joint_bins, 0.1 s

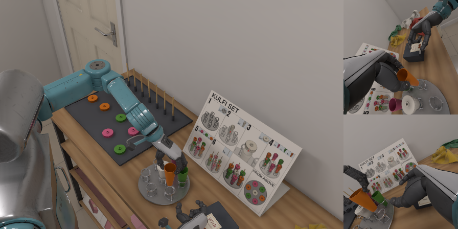R joints 60 55 -80 110 -3 -11 147, 517 -87 143, 10 93 -34, 99 -11 0, 29, tips 15 16 124, 15 77 125, 6 43 74. L joints 97 33 -91 110 64 -63 47, 491 43 185, 0 0 -100, -81 59 0, 35, tips 15 -21 124, 21 -71 126, 4 -71 125. Torso joints 338. Base. Camera 275 -646 1083, 23 71 -67, 95 -30 1

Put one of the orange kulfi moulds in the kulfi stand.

128 128 128 128 128 128 128 77 128 128 128 128 128 128 128 128 128 127 128 124 128 124 132 130 54 128 128 128 128 128 128 128 128 128 128 128 128 128
